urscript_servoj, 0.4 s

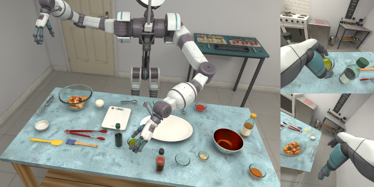R joints 111 131 -67 116 94 -86 5, 192 -740 449, 1 0 -100, 94 -34 1, 119, tips 21 -14 152, 30 130 154, 6 130 155. L joints 80 25 -85 75 63 -31 69, 845 -104 107, -4 -64 -77, -100 5 1, 68, tips 21 -15 153, 30 -102 154, 6 -104 154. Torso joints 561. Base. Camera 1627 -103 1060, -79 3 -61, 2 100 3
servoj([1.9370, 2.2833, -1.1630, 2.0235, 1.6479, -1.4936, 0.0796]) # right
rq_move(0) # right
set_thumb([0.021, -0.014, 0.152]) # right
set_index([0.030, 0.130, 0.154]) # right
set_middle([0.006, 0.130, 0.155]) # right
servoj([1.3918, 0.4301, -1.4884, 1.3174, 1.0934, -0.5481, 1.2093]) # left
rq_move(109) # left
set_thumb([0.021, -0.015, 0.153]) # left
set_index([0.030, -0.102, 0.154]) # left
set_middle([0.006, -0.104, 0.154]) # left
set_torso([0.561])
set_base([0.000, 0.000, 0.0000])

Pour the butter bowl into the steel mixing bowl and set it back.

servoj([1.9358, 2.2829, -1.1655, 2.0238, 1.6462, -1.4933, 0.0799]) # right
servoj([1.4429, 0.5408, -1.4659, 1.4159, 1.1876, -0.5986, 1.1529]) # left
rq_move(141) # left
set_thumb([0.023, -0.032, 0.151]) # left
set_index([0.030, -0.091, 0.154]) # left
set_middle([0.006, -0.097, 0.153]) # left
